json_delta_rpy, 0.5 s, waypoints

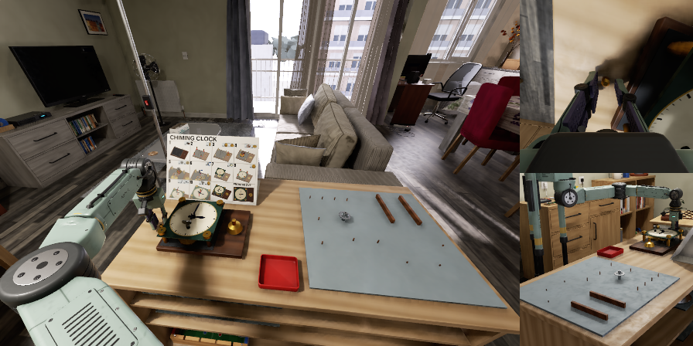R 815 284 30, 0 0 -100, 0 -100 0, 28. Base. Camera 244 -14 605, 82 -13 -56, -16 -99 0

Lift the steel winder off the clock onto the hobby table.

{"arm": {"position": {"x": -12.5, "y": -18.1, "z": 97.0}, "rotation": {"roll": 0.0, "pitch": -0.1, "yaw": 18.9}, "grip": 0.19}, "base": {"forward": 0.1, "left": 0.0, "turn_left": 0.0}}
